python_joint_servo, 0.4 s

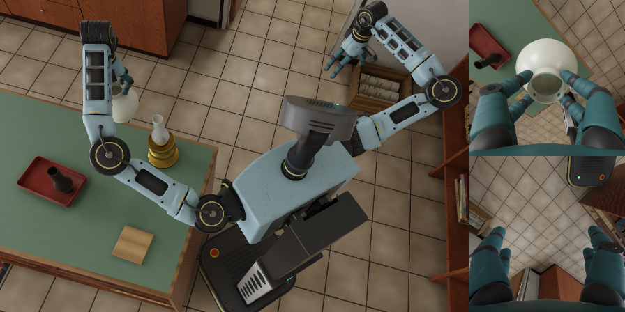R joints 31 118 -18 109 -62 96 99, 336 -460 348, 0 0 -100, 0 100 0, 112, tips 19 -66 131, 19 66 131, -19 66 131, -19 -66 131. L joints 111 39 -87 63 -82 111 -64, 554 292 385, 0 0 -100, 0 -100 0, 35, tips 19 25 131, 19 -26 131, -19 -25 131, -19 24 131. Torso joints 769. Base. Camera -159 397 1287, 35 -31 -89, -51 -86 10
right.servo_j([0.536, 2.060, -0.314, 1.909, -1.084, 1.674, 1.728])
right.gripper.move(0.112)
right.move_thumb(0.019, -0.066, 0.131)
right.move_index(0.019, 0.066, 0.131)
right.move_middle(-0.019, 0.066, 0.131)
right.move_ring(-0.019, -0.066, 0.131)
left.servo_j([1.939, 0.689, -1.522, 1.103, -1.439, 1.944, -1.122])
left.gripper.move(0.035)
left.move_thumb(0.019, 0.025, 0.131)
left.move_index(0.019, -0.026, 0.131)
left.move_middle(-0.019, -0.025, 0.131)
left.move_ring(-0.019, 0.024, 0.131)
torso.move(0.769)
base.move(0.000, 0.000, 0.000)

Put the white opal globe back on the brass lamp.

right.servo_j([0.535, 2.059, -0.314, 1.909, -1.085, 1.673, 1.729])
left.servo_j([2.160, 0.719, -1.721, 1.472, -1.147, 1.851, -0.788])
left.gripper.move(0.021)
left.move_thumb(0.019, 0.013, 0.127)
left.move_index(0.019, -0.006, 0.124)
left.move_middle(-0.019, -0.005, 0.124)
left.move_ring(-0.019, 0.006, 0.125)
